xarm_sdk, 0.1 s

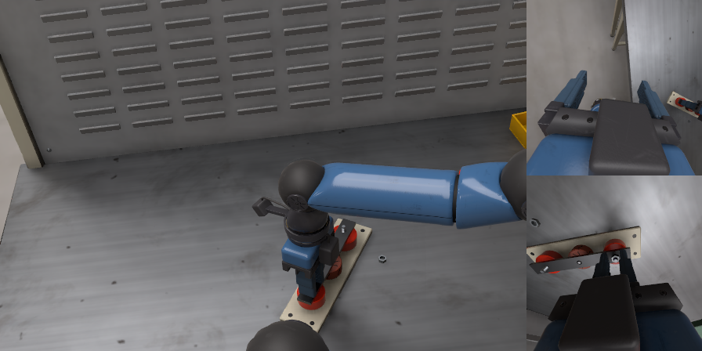R 611 39 61, -1 0 -100, -28 96 0, 21. L 444 408 284, 45 24 -86, 53 -85 4, 94. Base. Camera 103 570 1002, 54 -49 -68, -72 -69 -9
right.set_servo_cartesian([611.4, 39.4, 60.8, 179.9, -0.3, -163.5])
right.set_gripper_position(192)
left.set_servo_cartesian([443.7, 407.5, 283.8, 177.4, -30.3, 33.4])
left.set_gripper_position(850)
base.move(0.0, 0.0, 0.0)

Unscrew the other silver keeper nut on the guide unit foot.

right.set_servo_cartesian([611.7, 40.5, 60.5, 179.9, -0.3, -165.5])
right.set_gripper_position(246)
left.set_servo_cartesian([443.5, 407.7, 283.7, 177.4, -30.3, 33.4])
base.move(0.0, 0.1, 0.0)
